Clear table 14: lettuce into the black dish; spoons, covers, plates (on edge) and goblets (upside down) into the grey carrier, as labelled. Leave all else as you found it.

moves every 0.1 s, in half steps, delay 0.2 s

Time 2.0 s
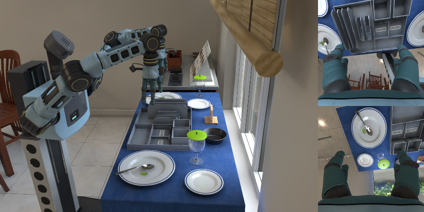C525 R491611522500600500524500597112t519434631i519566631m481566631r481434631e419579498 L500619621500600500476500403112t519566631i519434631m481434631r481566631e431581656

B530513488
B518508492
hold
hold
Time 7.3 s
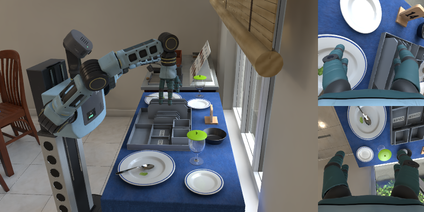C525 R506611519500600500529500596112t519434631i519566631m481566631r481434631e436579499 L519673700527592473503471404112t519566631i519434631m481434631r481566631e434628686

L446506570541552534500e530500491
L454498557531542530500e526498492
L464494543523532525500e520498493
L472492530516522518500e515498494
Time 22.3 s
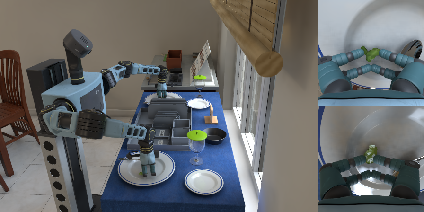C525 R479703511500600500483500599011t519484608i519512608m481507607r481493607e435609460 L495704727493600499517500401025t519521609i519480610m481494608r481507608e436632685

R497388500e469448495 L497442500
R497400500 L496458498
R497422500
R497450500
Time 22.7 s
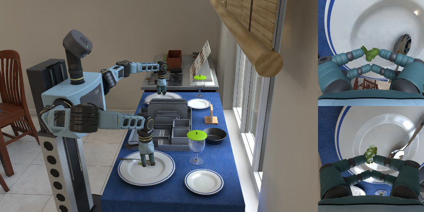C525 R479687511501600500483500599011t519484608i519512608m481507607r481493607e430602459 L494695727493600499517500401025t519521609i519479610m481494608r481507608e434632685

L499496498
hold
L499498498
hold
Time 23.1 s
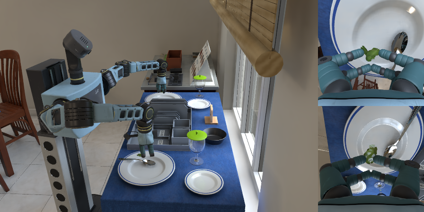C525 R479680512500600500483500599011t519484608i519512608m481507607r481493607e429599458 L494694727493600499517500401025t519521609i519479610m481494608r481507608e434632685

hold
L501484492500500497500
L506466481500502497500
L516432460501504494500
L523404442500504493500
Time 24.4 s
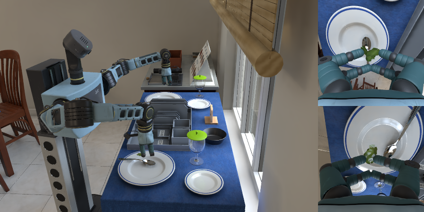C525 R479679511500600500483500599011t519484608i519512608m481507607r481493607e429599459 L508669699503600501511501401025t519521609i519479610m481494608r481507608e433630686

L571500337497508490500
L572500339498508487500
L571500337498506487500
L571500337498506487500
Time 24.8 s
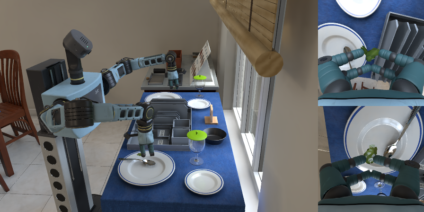C525 R479679511500600500483500599011t519484608i519512608m481507607r481493607e429599459 L520669675509600501507500400025t519521609i519479610m481494608r481507608e441627684

Re500500500 L569500338499506488500e588468458
L572498339499508488500
L570498340499508488500
L570498340498508487500
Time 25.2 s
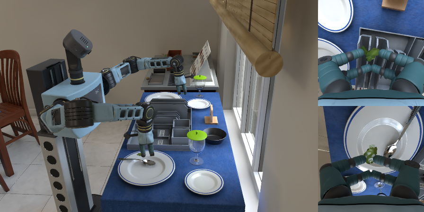C525 R479679511500600500483500599011t519484608i519512608m481507607r481493607e429599459 L530669653514599500504500400025t519521609i519479610m481494608r481507608e451624680

L570498340498508487500
L572498339498508487500
L572500339498508487500
L572504339498508487500e583482385
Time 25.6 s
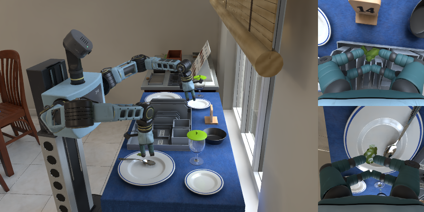C525 R479679511500600500483500599011t519484608i519512608m481507607r481493607e429599459 L542669629520598500500500400025t519521609i519479610m481494608r481507608e465619669

L567518345500506486500
L564534354500506486500
L557564369500508486500
L550590384500508486500
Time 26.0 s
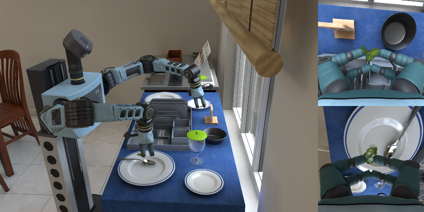C525 R479679511500600500483500599011t519484608i519512608m481507607r481493607e429599459 L555670602526596499495500400025t519521609i519479610m481494608r481507608e481616648

L541608405499506488500
L531612426500506490500
L518594453
L509570474
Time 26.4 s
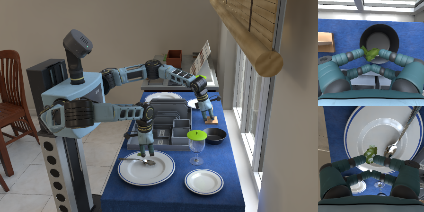C525 R479679511500600500483500599011t519484608i519512608m481507607r481493607e429599459 L562681586531595498492501400025t519521609i519479610m481494608r481507608e486620636

L502542489
hold
L499508498499500498500
hold
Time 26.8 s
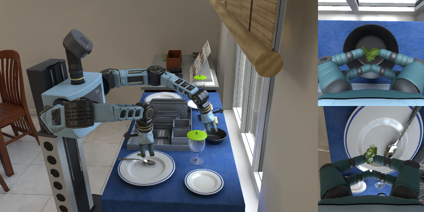C525 R479679511500600500483500599011t519484608i519512608m481507607r481493607e429599459 L565694580533594498491501400025t519521609i519479610m481494608r481507608e488627629

L498500501499500498500
hold
hold
hold
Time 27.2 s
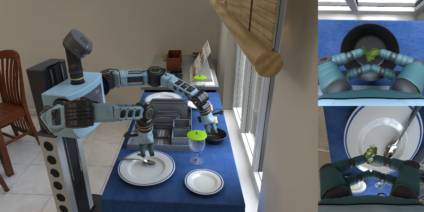C525 R479679511500600500483500599011t519484608i519512608m481507607r481493607e429599459 L565695580534594497491500400025t519521609i519479610m481494608r481507608e488627630

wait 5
Lt500499500i500505498m500499500r500501500
Lt500505504i500497503m500489505r500511505
Lt500510507i500489507m500476509r500523509
Lt500512507i500485508m500473509r500526509
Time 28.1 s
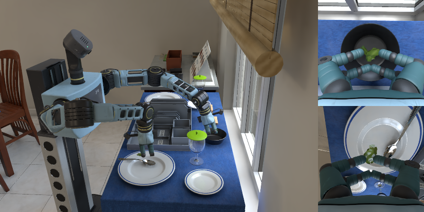C525 R479679511500600500483500599011t519484608i519512608m481507607r481493607e429599459 L565695580534594497491500400026t519521609i519479610m481494608r481507608e488627630

Lt500509505
Lr500511502
Lt500502501
Li500499500
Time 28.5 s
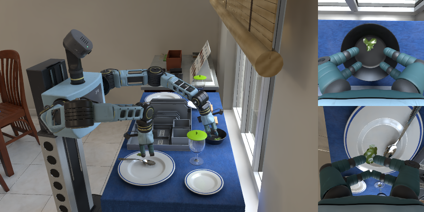C525 R479679511500600500483500599011t519484608i519512608m481507607r481493607e429599459 L565695580534594497491500400051t519534617i519466618m481468618r481532618e488627630

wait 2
L497490502
L497478502
L498454501
L497426500
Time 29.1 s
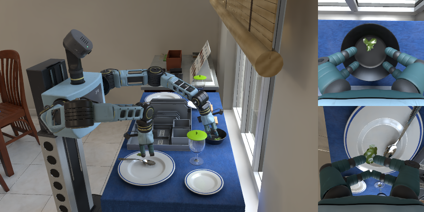C525 R479679511500600500483500599011t519484608i519512608m481507607r481493607e429599459 L565695580534594497491500400054t519535618i519465618m481465618r481535618e488627630

L497404500
L497388500
L497396500
L497414500
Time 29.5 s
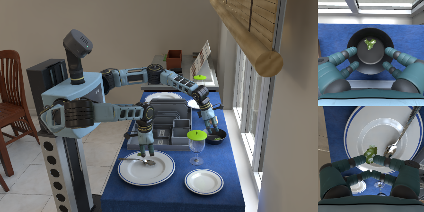C525 R479679511500600500483500599011t519484608i519512608m481507607r481493607e429599459 L565684581534594497491500400054t519535618i519465618m481465618r481535618e487621631

L498442501
hold
hold
hold
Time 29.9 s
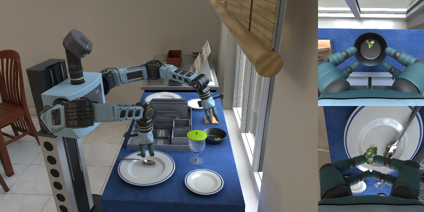C525 R479679511500600500483500599011t519484608i519512608m481507607r481493607e429599459 L565671581534594497491500400054t519535618i519465618m481465618r481535618e487617631

hold
hold
B500503501
B501512505
B503524511
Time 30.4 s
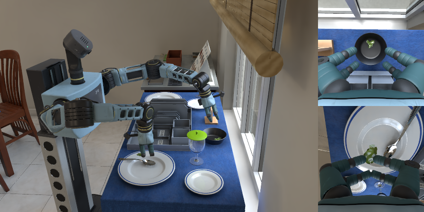C525 R479679511500600500483500599011t519484608i519512608m481507607r481493607e429599459 L565670581534594497491500400054t519535618i519465618m481465618r481535618e487617632

B504537517
B505547522
B505556526
B506561528
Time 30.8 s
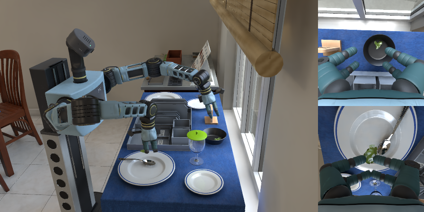C525 R485679525500600501480499598011t519484608i519512608m481507607r481493607e439599474 L569670597534594499494501400054t519535618i519465618m481465618r481535618e489617649

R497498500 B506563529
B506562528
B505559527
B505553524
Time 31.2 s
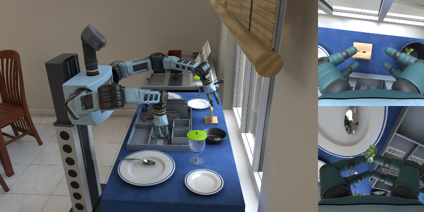C525 R498679557500600500472500596011t519484608i519512608m481507607r481493607e456599503 L575670637534594501502500400054t519535618i519465618m481465618r481535618e492617682

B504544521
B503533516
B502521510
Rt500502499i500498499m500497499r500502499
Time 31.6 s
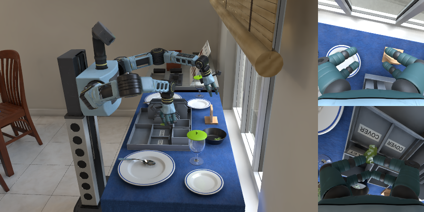C525 R506679585500600500465500594010t519484608i519511608m481507607r481493607e467599525 L578671670534594503509500400054t519535618i519465618m481465618r481535618e491617706

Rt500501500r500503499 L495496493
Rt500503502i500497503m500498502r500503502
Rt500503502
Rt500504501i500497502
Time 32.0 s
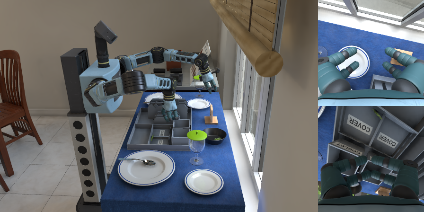C525 R507679589500600500464500593006t519486607i519508607m481506608r481493608e468599527 L578670674534594504510500401054t519535618i519465618m481465618r481535618e491617708

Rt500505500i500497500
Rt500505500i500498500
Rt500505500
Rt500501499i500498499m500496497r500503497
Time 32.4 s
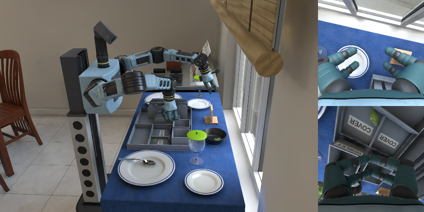C525 R507679589500600500464500593000t519491609i519505609m481507611r481494611e468599528 L578670674534594504510500401054t519535618i519465618m481465618r481535618e491617709

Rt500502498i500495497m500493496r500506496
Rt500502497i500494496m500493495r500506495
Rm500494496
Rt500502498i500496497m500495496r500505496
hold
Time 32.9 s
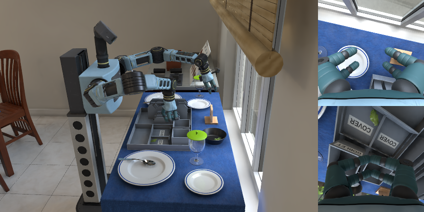C525 R507679589500600500464500593000t519492608i519504608m481506609r481494609e468599528 L578670674534594504510500401054t519535618i519465618m481465618r481535618e491617709

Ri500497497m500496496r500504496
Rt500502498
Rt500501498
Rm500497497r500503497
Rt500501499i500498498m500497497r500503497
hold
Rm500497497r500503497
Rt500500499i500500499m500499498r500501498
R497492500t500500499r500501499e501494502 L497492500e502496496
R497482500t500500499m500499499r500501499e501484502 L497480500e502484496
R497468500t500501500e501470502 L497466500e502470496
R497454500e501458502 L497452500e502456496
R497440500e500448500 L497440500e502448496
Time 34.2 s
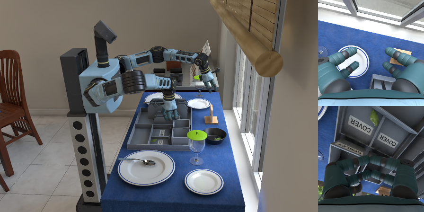C525 R507677589500600500464500593000t519491608i519505608m481507608r481494608e468597528 L578668674534594504510500401054t519535618i519465618m481465618r481535618e491615709

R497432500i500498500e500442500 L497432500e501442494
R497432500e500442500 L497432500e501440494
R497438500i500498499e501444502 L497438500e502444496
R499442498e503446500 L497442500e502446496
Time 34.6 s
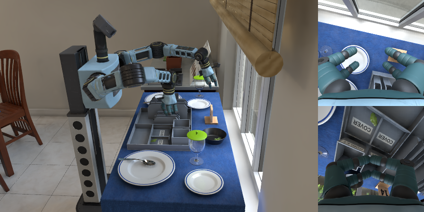C525 R507667589500600500464500593000t519491608i519505608m481507608r481494608e468588527 L578658674534594504510500401054t519535618i519465618m481465618r481535618e491606709

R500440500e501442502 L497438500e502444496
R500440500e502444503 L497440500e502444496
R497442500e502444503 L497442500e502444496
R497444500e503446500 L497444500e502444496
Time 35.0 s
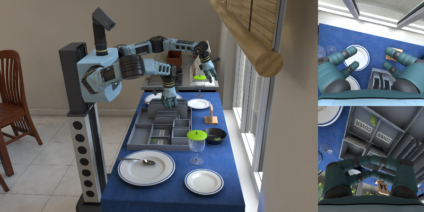C525 R507658589500600500464500593000t519491608i519505608m481507608r481494608e468579527 L578649674534594504510500401054t519535618i519465618m481465618r481535618e491597708

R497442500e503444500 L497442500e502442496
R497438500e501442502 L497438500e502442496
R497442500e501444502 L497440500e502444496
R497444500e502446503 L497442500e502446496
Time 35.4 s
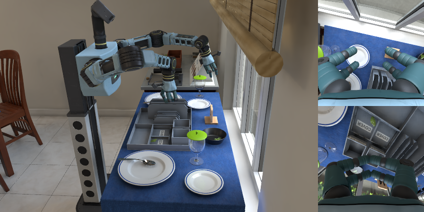C525 R507649589500600500464500593000t519491608i519505608m481507608r481494608e468570527 L578640674534594504510500401054t519535618i519465618m481465618r481535618e491588708

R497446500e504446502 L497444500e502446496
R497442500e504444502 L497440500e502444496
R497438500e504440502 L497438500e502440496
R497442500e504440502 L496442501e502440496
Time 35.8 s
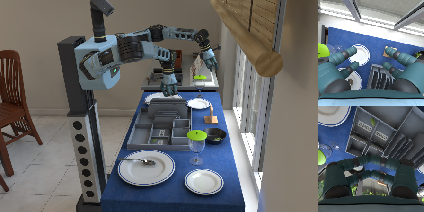C525 R507641589500600500464500593000t519491608i519505608m481507608r481494608e468561527 L578631674534594504510500401054t519535618i519465618m481465618r481535618e491579708

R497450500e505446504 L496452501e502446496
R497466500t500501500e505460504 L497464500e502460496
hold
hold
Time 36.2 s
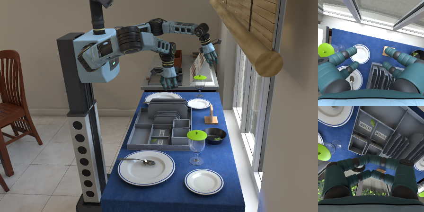C525 R507633589500600500464500593000t519491608i519505608m481507608r481494608e468552528 L578623674534594504510500401054t519535618i519465618m481465618r481535618e491570709

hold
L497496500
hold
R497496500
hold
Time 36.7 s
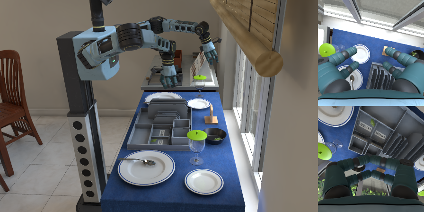C525 R507632589500600500464500593000t519491609i519505608m481507608r481494608e468551528 L578623674534594504510500401054t519535618i519465618m481465618r481535618e491569709

Rt500501500i500499500m500499500r500501500
Rt500489513i500512514m500512514r500488514
Rt500468523i500541525m500541525r500458525
Rt500447520i500555521m500554521r500445521
Ri500550509m500550509r500450509
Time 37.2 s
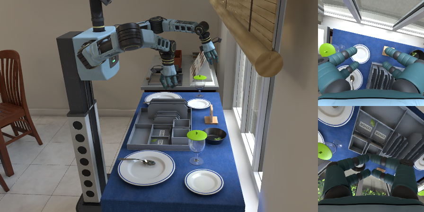C525 R507631589500600500464500593020t519480622i519516622m481518622r481482622e468551528 L578622674534594504510500401054t519535618i519465618m481465618r481535618e491569709

Rm500530499
Rt500490498r500487497
hold
Rr500499499
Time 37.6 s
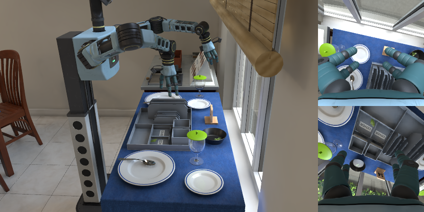C525 R507631589500600500464500593111t519437632i519564632m481566632r481434632e468551528 L578622674534594504510500401054t519535618i519465618m481465618r481535618e491569709

R497502500
R491510501502498499500i500501500m500499500
R483526504505496497500r500501500
R469550508510494490500
R455574510515490487500
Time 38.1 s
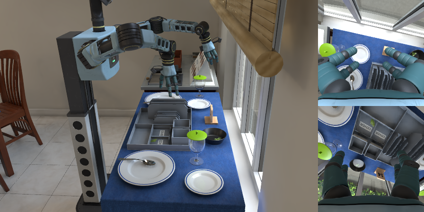C525 R506632589500600501464500593112t519434631i519566631m481567631r481433631e468552527 L578622674534594504510500401054t519535618i519465618m481465618r481535618e491569709

R443592513517488483500
R437604515520486483500e499556471
R432608519522486482500e497586461
R432610519522486482500e491616453
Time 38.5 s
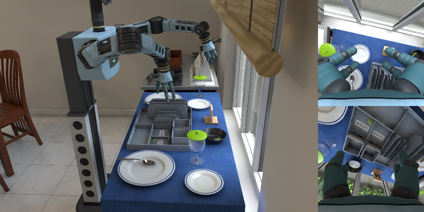C525 R501644591507599508459496591112t519434631i519566631m481566631r481434631e468557523 L578622674534594504510500401054t519535618i519465618m481465618r481535618e491569709

R431610520523484481500e479640449
R432610519523484481500e463648448 Le502502496
R431610517523486481500e446648452
R436608516522486482500e435644463
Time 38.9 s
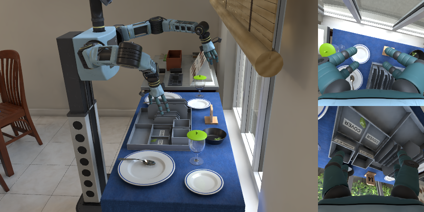C525 R491661594515597520451490587112t519434631i519566631m481566631r481434631e465576516 L578622674534594504510500401054t519535618i519465618m481465618r481535618e491569709

R442604514519488482500e432628473
R454598511514490485500e434610483
R465590505509494489500e444590493
R477580502507496493500e457572501
